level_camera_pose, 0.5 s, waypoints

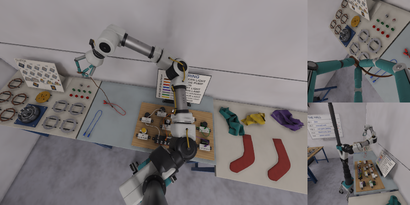R -408 554 487, -72 69 4, 69 72 -4, 9, tips 0 -16 200, 7 3 199, -8 3 199. Base. Camera 1101, 0 89 46, 100 0 0
R398638372428569504569572496009t500500500i500500500m500500500 B500500500

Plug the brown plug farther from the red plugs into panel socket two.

R402650350440580492579560511000i494499498m506499498
